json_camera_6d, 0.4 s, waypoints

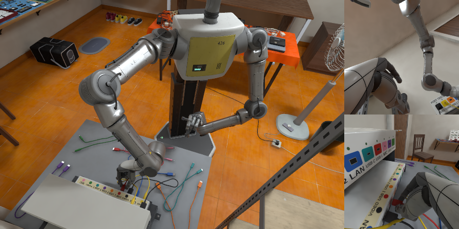R -213 318 852, -19 92 35, -93 -28 22, 1, tips 17 39 133, 17 64 135, 7 48 68, -11 47 60. L 70 89 927, -39 69 -61, -5 65 76, 16, tips 16 -28 122, 17 -74 124, 7 -47 80, -11 -43 71. Base. Camera 923, 4 -65 -76
{"right": {"position": [-0.213, 0.318, 0.852], "rotation": [-0.303, 0.280, -0.911, -0.933, -0.282, 0.224], "gripper": 0.001, "thumb": [0.017, 0.039, 0.133], "index": [0.017, 0.064, 0.135], "middle": [0.007, 0.048, 0.068], "ring": [-0.011, 0.047, 0.060]}, "left": {"position": [0.070, 0.089, 0.927], "rotation": [-0.920, -0.324, 0.222, -0.046, 0.651, 0.758], "gripper": 0.016, "thumb": [0.016, -0.028, 0.122], "index": [0.017, -0.074, 0.124], "middle": [0.007, -0.047, 0.080], "ring": [-0.011, -0.043, 0.071]}, "base": [0.000, 0.000, 0.000]}

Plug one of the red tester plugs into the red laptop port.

{"right": {"position": [-0.216, 0.325, 0.847], "rotation": [-0.304, 0.274, -0.913, -0.933, -0.282, 0.226], "gripper": 0.000, "thumb": [0.022, 0.079, 0.111], "index": [0.026, 0.022, 0.109], "middle": [0.007, 0.048, 0.068], "ring": [-0.011, 0.047, 0.060]}, "left": {"position": [0.069, 0.089, 0.927], "rotation": [-0.920, -0.324, 0.223, -0.045, 0.650, 0.758], "gripper": 0.016, "thumb": [0.016, -0.028, 0.122], "index": [0.017, -0.074, 0.123], "middle": [0.007, -0.047, 0.080], "ring": [-0.011, -0.043, 0.071]}, "base": [0.000, 0.000, 0.000]}
